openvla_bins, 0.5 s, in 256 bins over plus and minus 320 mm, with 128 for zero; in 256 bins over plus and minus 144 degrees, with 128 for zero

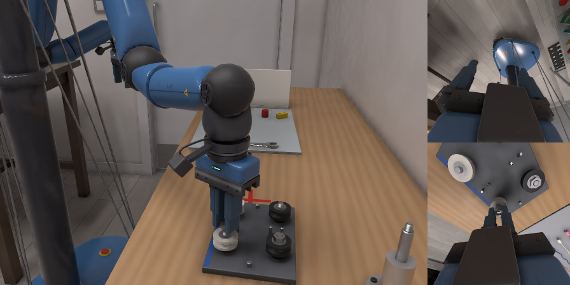R 20 130 615, 0 92 39, 76 25 -60, 16. L -360 -240 1461, 0 92 38, 58 31 -75, 94. Base. Camera 427, 0 -92 -38

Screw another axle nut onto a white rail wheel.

128 130 129 128 128 128 0 128 128 128 128 128 128 255 128 128 128
